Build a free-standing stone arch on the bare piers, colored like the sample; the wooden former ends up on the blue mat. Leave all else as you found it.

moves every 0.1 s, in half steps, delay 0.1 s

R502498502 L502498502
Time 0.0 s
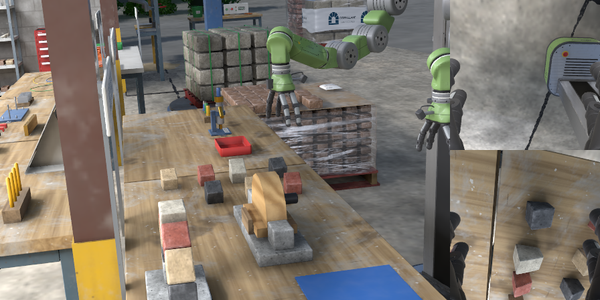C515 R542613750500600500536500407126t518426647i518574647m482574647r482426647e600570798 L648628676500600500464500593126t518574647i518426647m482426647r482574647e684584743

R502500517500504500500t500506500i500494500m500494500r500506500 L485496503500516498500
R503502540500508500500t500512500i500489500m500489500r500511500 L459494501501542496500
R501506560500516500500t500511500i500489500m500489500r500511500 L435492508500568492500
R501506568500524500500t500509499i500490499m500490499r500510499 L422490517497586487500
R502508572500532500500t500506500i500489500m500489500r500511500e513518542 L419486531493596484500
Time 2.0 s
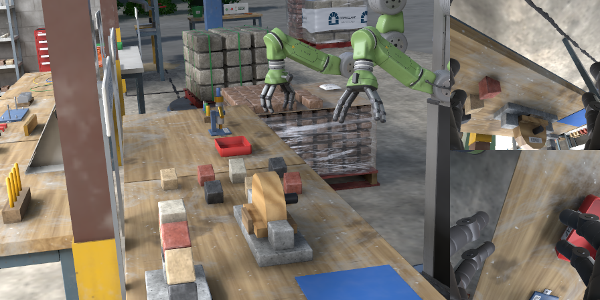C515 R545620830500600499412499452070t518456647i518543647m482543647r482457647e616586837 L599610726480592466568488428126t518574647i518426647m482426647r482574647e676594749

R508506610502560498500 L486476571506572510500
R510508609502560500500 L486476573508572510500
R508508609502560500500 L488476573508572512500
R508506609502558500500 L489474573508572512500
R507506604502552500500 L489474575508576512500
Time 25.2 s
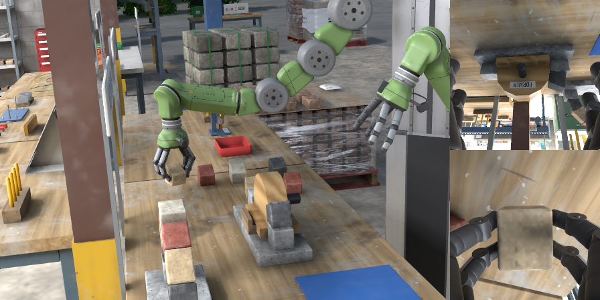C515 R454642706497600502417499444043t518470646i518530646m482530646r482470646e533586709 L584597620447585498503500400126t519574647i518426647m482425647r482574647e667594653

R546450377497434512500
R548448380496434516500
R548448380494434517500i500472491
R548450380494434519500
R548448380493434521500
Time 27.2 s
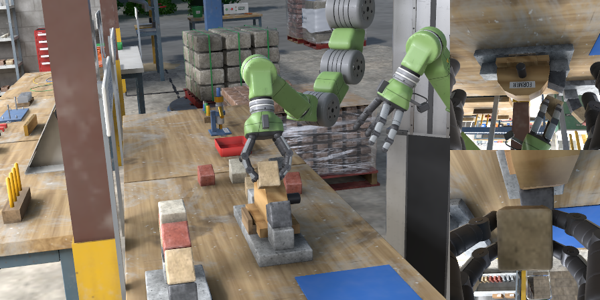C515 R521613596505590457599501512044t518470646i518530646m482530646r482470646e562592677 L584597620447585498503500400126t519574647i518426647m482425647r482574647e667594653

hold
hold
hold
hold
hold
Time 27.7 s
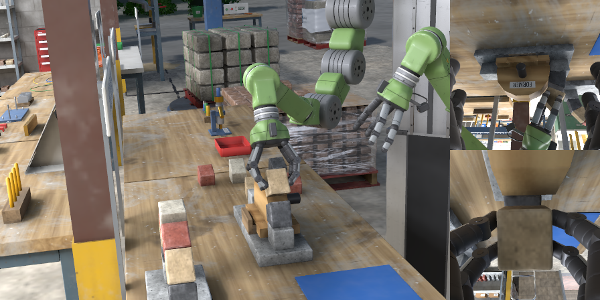C515 R523616596507590457599500516044t518470646i518530646m482530646r482470646e563592677 L584597620447585498503500400126t519574647i518426647m482425647r482574647e667594653

R500506502502502500500
R498514502504502501500
R498514502
R500508502
hold
hold
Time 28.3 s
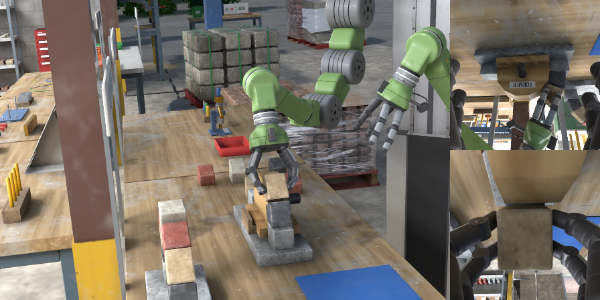C515 R522619596507591459599500516044t518470646i518530646m482530646r482470646e563592677 L584597620447585498503500400126t519574647i518426647m482425647r482574647e667594653

hold
R504498501502500502500
R504500499
hold
hold
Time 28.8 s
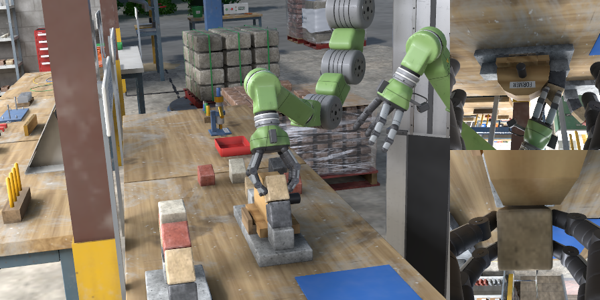C515 R522620596506591459599501516044t518470646i518530646m482530646r482470646e563593677 L584597620447585498503500400126t519574647i518426647m482425647r482574647e667594653

hold
R502498502t500514496i500479494m500479494r500520494
Rt500505499i500493499m500493499r500507499
Rt500499500i500501500m500501500r500499500
Rt500499500i500501500m500501500r500499500
Rt500499500i500501500m500502500r500499500
Rt500498500i500502500m500502500r500499500
Rt500495500i500505500m500505500r500496500
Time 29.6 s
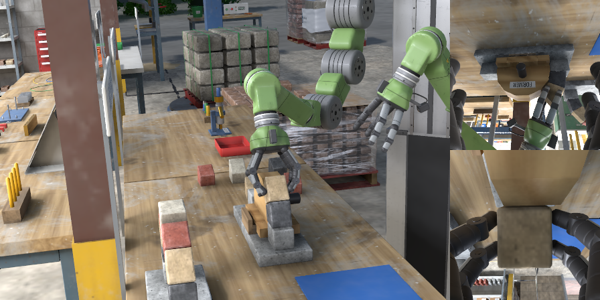C515 R522620596506591459599501516049t518467646i518532647m482532646r482467646e563593677 L584597620447585498503500400126t519574647i518426647m482425647r482574647e667594653

Ri500505500r500495500
Rr500496500
Rr500498500
R501496504
R501484513
R501468525
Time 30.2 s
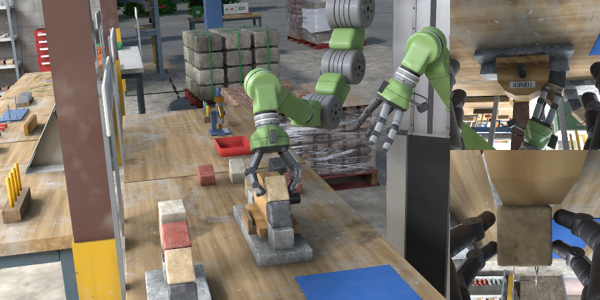C515 R522620596506591459599501516058t518463646i518537647m482537646r482463646e563593677 L584597620447585498503500400126t519574647i518426647m482425647r482574647e667594653

R502460537
R499458551500502500500
R496456565502512500500
R493456576504526501500
R489460586510540502500
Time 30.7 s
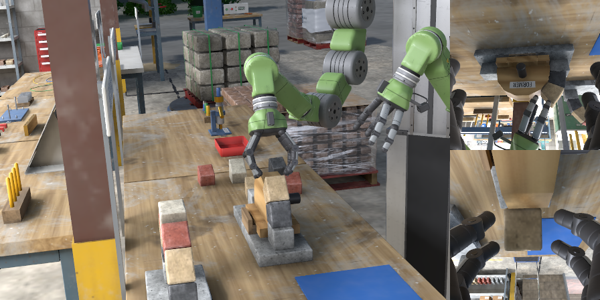C515 R522610607504591459599501512058t518463646i518537647m482537646r482463646e563592682 L584597620447585498503500400126t519574647i518426647m482425647r482574647e667594653

R484466591515550505500
R478472596521558509500
R474478599526564510500
R471486600529570509500
R467492599530572511500
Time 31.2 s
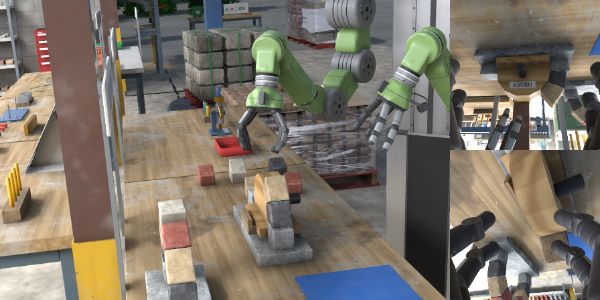C515 R516602631483595475594508467058t518463646i518537647m482537646r482463646e569590690 L584597620447585498503500400126t519574647i518426647m482425647r482574647e666594653

R463498598528572511500
R462502596523572509500
R462508596517572506500
R459512597511574505500
R453518608504582501500
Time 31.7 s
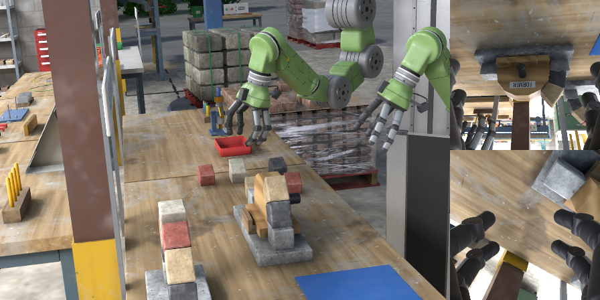C515 R506602657472595510556525421058t518463646i518537647m482537646r482463646e572581695 L584597620447585498503500400126t519574647i518426647m482425647r482574647e666594653

R447524617495590495500
R443530623486592491500
R445534625478592487500
R449538618473586484500
R454538611469578481500
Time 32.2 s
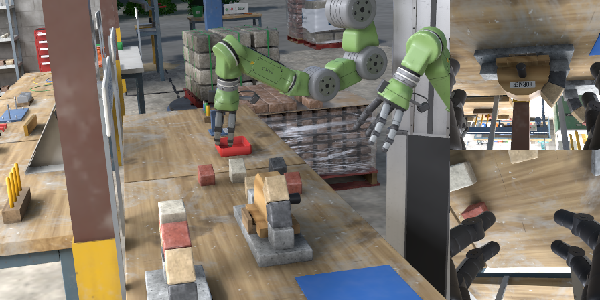C515 R492609687493598519483517403058t518463646i518537647m482537646r482463646e564577702 L584597620447585498503500400126t519574647i518426647m482425647r482574647e666594653

R461538600469568481500
R467538593471564483500
R470538586473560486500
R475540583474558486500
R478542581476556488500
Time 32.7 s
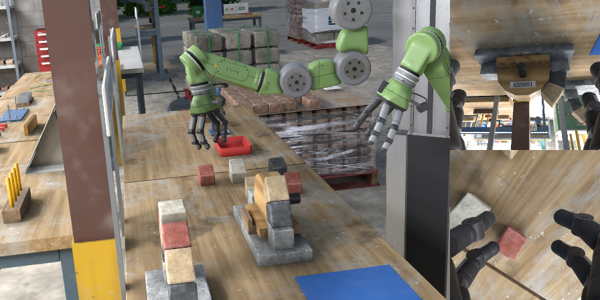C515 R482620712514598489429502430058t518463646i518537647m482537646r482463646e548576715 L584597620447585498503500400126t519574647i518426647m482425647r482574647e666594653

R480546580477554491500
R483550576479552493500
R488552571483550494500
R493550556488534497500
R498546536494518501500
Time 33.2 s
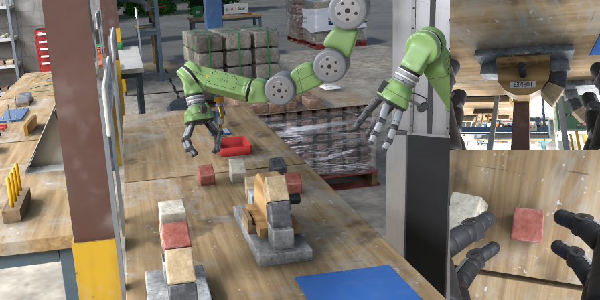C515 R476633732512592462404501472058t518463646i518537647m482537646r482463646e541585730 L584597620447585498503500400126t519574647i518426647m482425647r482574647e667594653

R502528517
R503508503500502502500
hold
hold
R501518488
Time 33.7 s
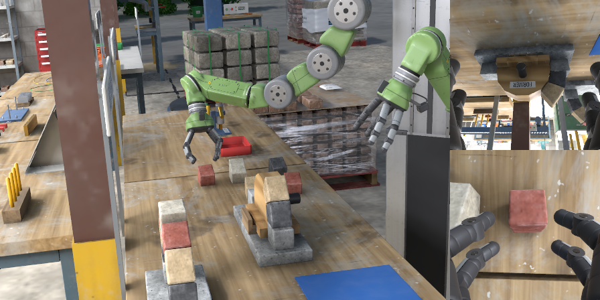C515 R476639737509590458402500480058t518463646i518537647m482537646r482463646e541587733 L584597620447585498503500400126t519574647i518426647m482425647r482574647e667594653

R499540477
R502550474
R505544477
R506534481
R507522489
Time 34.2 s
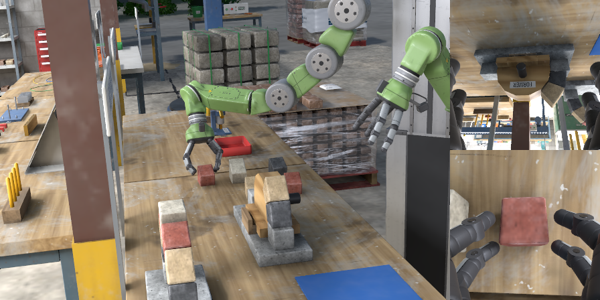C515 R475648732509590458402501480058t518463646i518537647m482537646r482463646e542590731 L584597620447585498503500400126t519574647i518426647m482425647r482574647e666594653

R505510495
hold
hold
R502498500500498502500t500503500i500497500m500497500r500503500
Rt500505500i500495500m500495500r500505500
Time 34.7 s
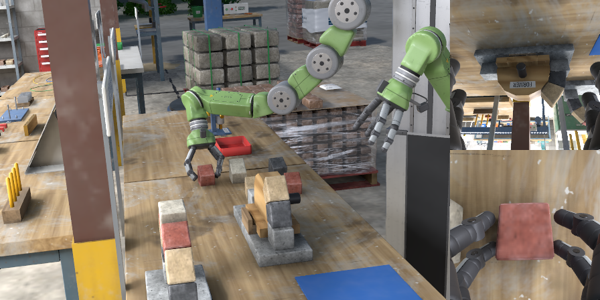C515 R476652730509591458402500480058t518463646i518537647m482537646r482463646e543592730 L584597620447585498503500400126t519574647i518426647m482425647r482574647e666594653

Ri500495500
Rt500505500i500495500m500495500r500505500
Rt500505500i500495500m500495500r500505500
R502498500t500501500i500498500m500499500r500501500
Rt500513497i500480495m500480495r500520495
Rt500525491i500463485m500464486r500536486
R503494497t500530488i500457480m500458481r500542481
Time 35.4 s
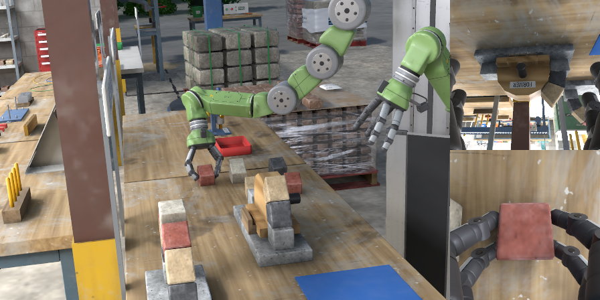C515 R476652730509591458402500479045t518469646i518531647m482531646r482469646e543592730 L584597620447585498503500400126t519574647i518426647m482425647r482574647e666594653

R507480485500490500500t500526490i500462484m500463484r500538484
R511464472502476502500t500523492i500466487m500466487r500534487
R518454449505458503500t500521493i500468488m500469489r500531489
R525448428509442504500t500520494i500470490m500470490r500529490
R528444414512434509500t500519494i500471490m500471490r500528490
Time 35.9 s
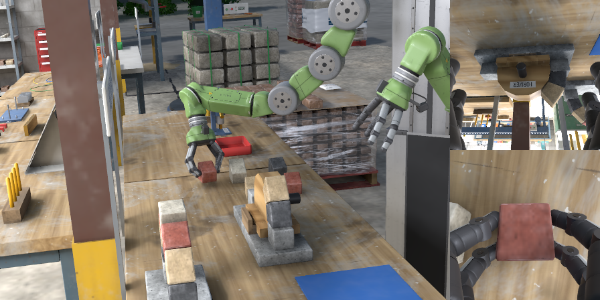C515 R478646724514591462407499463043t518471646i518530646m482530646r482470646e543591726 L584597620447585498503500400126t519574647i518426647m482425647r482574647e666594653

R529442408517430514500m500472491r500528491
R534442405520430519500t500518495i500472491m500473491r500527491
R536440404519428525500
R540438398518424529500
R541436392520420531500
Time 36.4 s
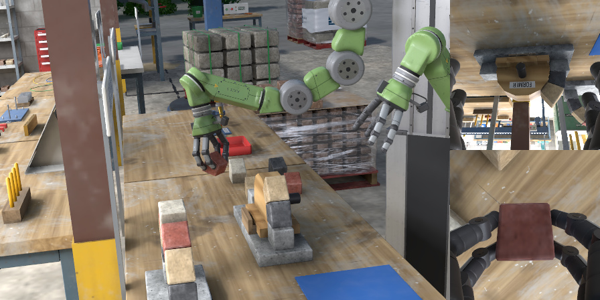C515 R485633701516598488446498416044t518470646i518530646m482530646r482470646e551588711 L584597620447585498503500400126t519574647i518426647m482425647r482574647e666594653

R544436387517416533500
R547436385513414534500
R547438385506414530500i500473492r500526492
R548440388500414527500t500518495m500474492
R548444390495414521500
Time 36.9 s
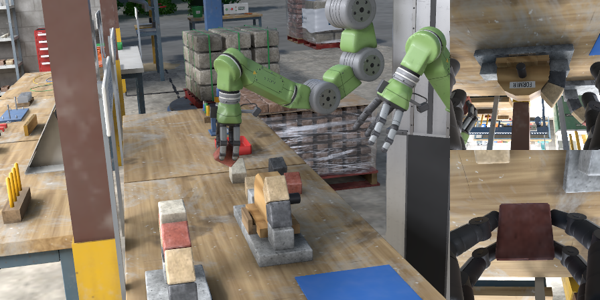C515 R496617672487599503519506402044t518470646i518530646m482530646r482470646e567587701 L584597620447585498503500400126t519574647i518426647m482425647r482574647e666594653

R547450392490416518500i500473491
R544458397485420513500
R541466403482426506500
R538472406479428503500
R538478406477428501500
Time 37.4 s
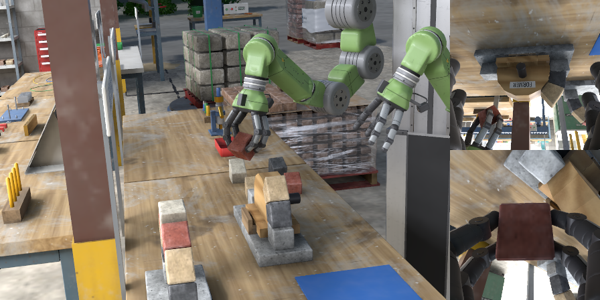C515 R507605643477595480580506440044t518470646i518530646m482530646r482470646e571587697 L584597620447585498503500400126t519574647i518426647m482425647r482574647e666594653

R539486410480432499500
R536494416482436500500
R535504420486440499500
R531516425490446498500
R526524438495462497500
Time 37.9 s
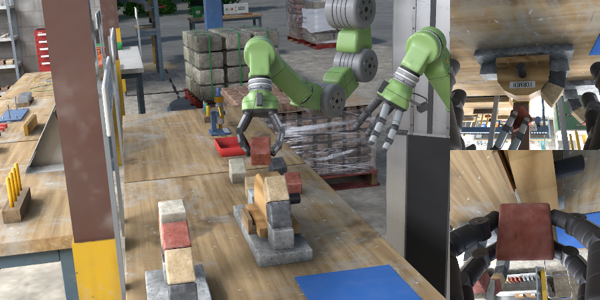C515 R517603619497590457600502496044t518470646i518530646m482530646r482470646e567587690 L584597620447585498503500400126t519574647i518426647m482425647r482574647e666594653

R518528455498478498500
R511520478
hold
hold
hold
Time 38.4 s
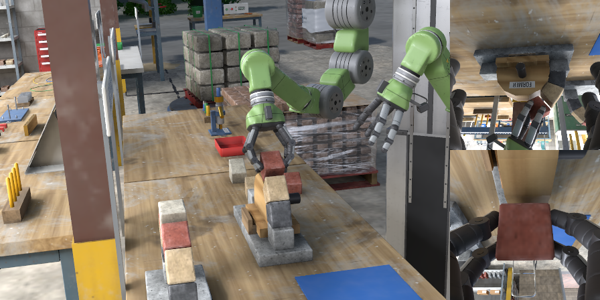C515 R521608608507590456599500516044t518470646i518530646m482530646r482470646e565587686 L584597620447585498503500400126t519574647i518426647m482425647r482574647e667594653

R500498502498500500500
hold
R498502500
R497510497
R495512495500500502500
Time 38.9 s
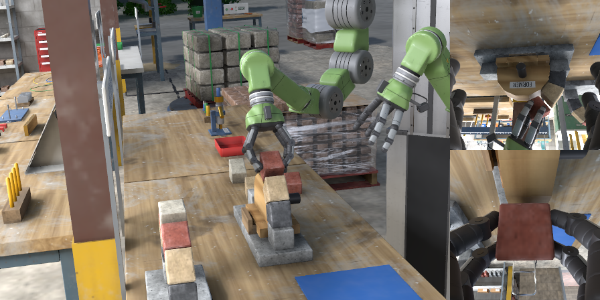C515 R521609608507589455599500516044t518470646i518530646m482530646r482470646e565587686 L584597620447585498503500400126t519574647i518426647m482425647r482574647e667594653

R499510496
hold
R503500503
hold
hold
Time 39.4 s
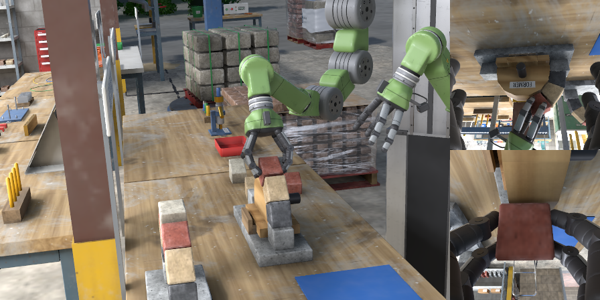C515 R520612607506589455599501516044t518470646i518530646m482530646r482470646e565588686 L584597620447585498503500400126t519574647i518426647m482425647r482574647e667594653

hold
R502498500t500509498i500486497m500487497r500513497
Rt500499500i500499500m500499500r500501500
Ri500501500m500501500r500499500
Rt500499500i500501500m500501500r500499500
Rt500499500i500502500m500502500r500499500
Rt500498500i500502500m500502500r500498500
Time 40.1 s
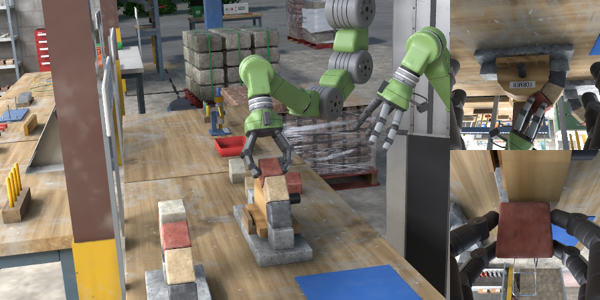C515 R520612607506589455599501516048t518468646i518532647m482532647r482467647e565588685 L584597620447585498503500400126t519574647i518426647m482425647r482574647e667594653

Rt500495500i500505500m500505500r500495500
Rt500496500i500504500r500496500
hold
hold
R503490505
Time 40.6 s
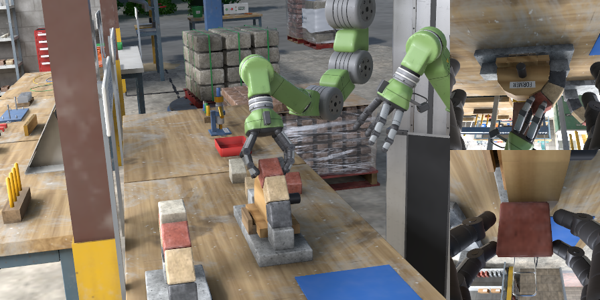C515 R520611607506589455599501516057t518463646i518537647m482537647r482463646e565588685 L584597620447585498503500400126t519574647i518426647m482425647r482574647e667594653

R505472513
R502454525500502500500
R499444533500506500500
R491442541500520498500
R478444550501538496500
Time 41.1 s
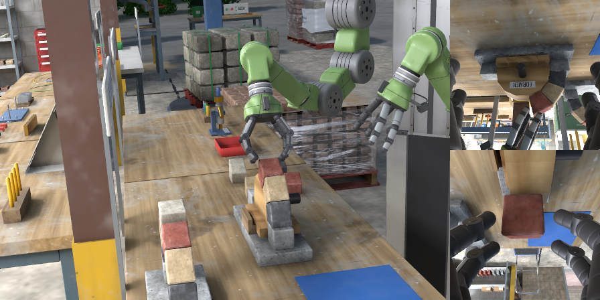C515 R520602612505589455599501512057t518463646i518537647m482537647r482463646e565586687 L584597620447585498503500400126t519574647i518426647m482425647r482574647e667594653

R466452558504554493500
R454462566506564491500
R442474575507572485500
R431486585509580479500
R430498593512584476500
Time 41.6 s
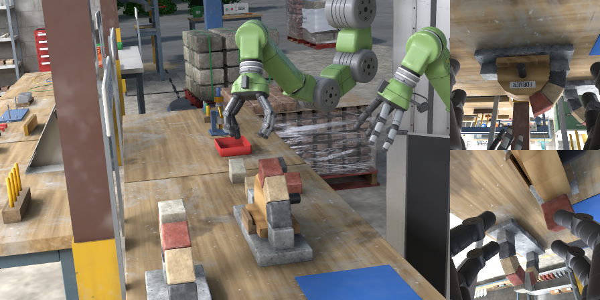C515 R508592629489591460591493459057t518463646i518537647m482537647r482463646e563583691 L584597620447585498503500400126t519574647i518426647m482425647r482574647e666594653

R434508594514582476500
R441516599514582476500
R446526611516586475500
R454538623518590475500
R467546626517592477500
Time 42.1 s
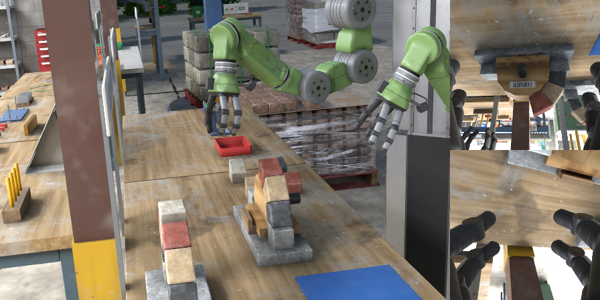C515 R491597657488597481533486407057t518463646i518537647m482537647r482463646e558577696 L584597620447585498503500400126t519574647i518426647m482425647r482574647e666594653

R487552628517590481500
R505556630516586485500
R523558626512582491500
R540558624508576494500
R555560619505570495500
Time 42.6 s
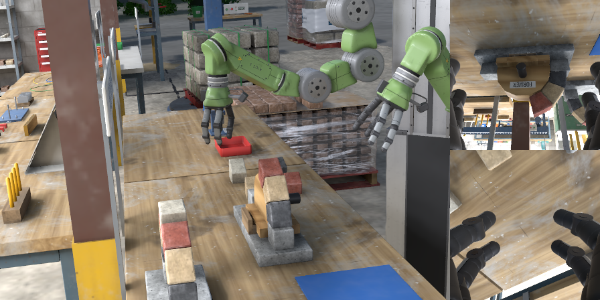C515 R491613694496600500450498414057t518463646i518537647m482537647r482463646e563581707 L584597620447585498503500400126t519574647i518426647m482425647r482574647e666594653

R568558614503566495500
R578556606501560496500
R586552600498554498500
R594548593498550498500
R597546588498544498500
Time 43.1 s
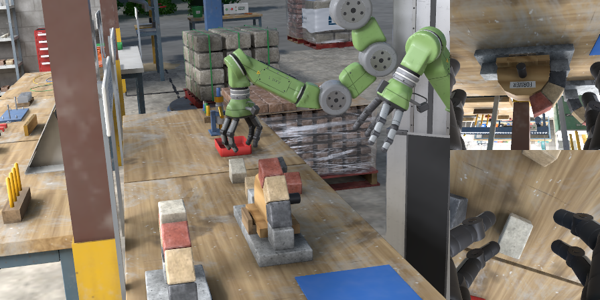C515 R509626719499600500414499448057t518463646i518537647m482537647r482463646e579590713 L584597620447585498503500400126t519574647i518426647m482425647r482574647e666594653

R597544577498538498500
R598540567500534498500
R586534556502524498500
R568530542
R546522525
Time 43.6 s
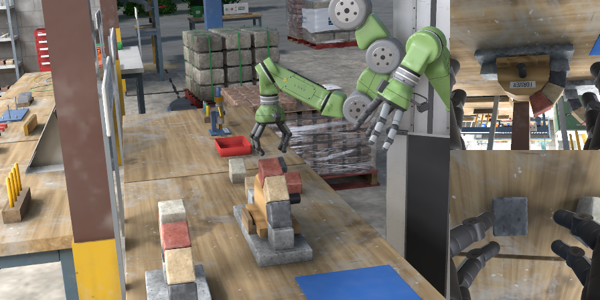C515 R532636737500600500403499476057t518463646i518537647m482537647r482463646e598598710 L584597620447585498503500400126t519574647i518426647m482425647r482574647e666594653

R522510511
hold
hold
hold
hold
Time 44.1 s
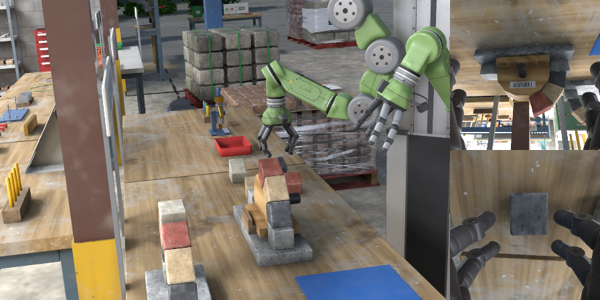C515 R536638740500600500403500476057t518463646i518537647m482537647r482463646e602599707 L584597620447585498503500400126t519574647i518426647m482425647r482574647e666594653

hold
R500500500
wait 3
R498522500498502502500
R495544497
R495554497
R498550498
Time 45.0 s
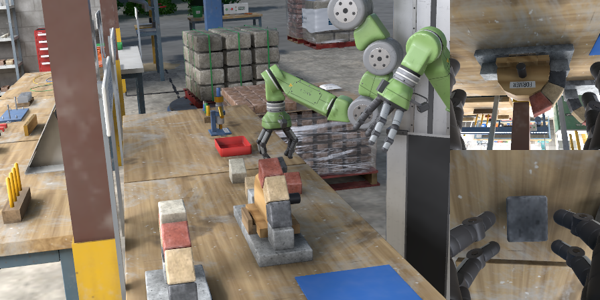C515 R536643739500600499403500477057t518463646i518537647m482537647r482463646e602602707 L584597620447585498503500400126t519574647i518426647m482425647r482574647e666594653

R500538500
R502524500
R502510500
hold
hold
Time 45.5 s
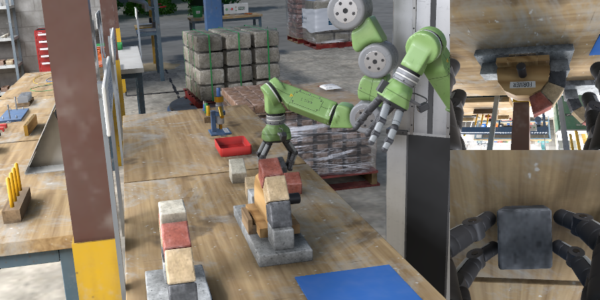C515 R535651739500600499403500477057t518463646i518537647m482537647r482463646e603604707 L584597620447585498503500400126t519574647i518426647m482425647r482574647e666594653

hold
R502500500t500505500i500495500m500495500r500505500
R502502500500500498500
Rt500505500i500495500m500495500r500505500
Rt500505500i500495500m500495500r500505500
Rt500506499i500491498m500491498r500509498
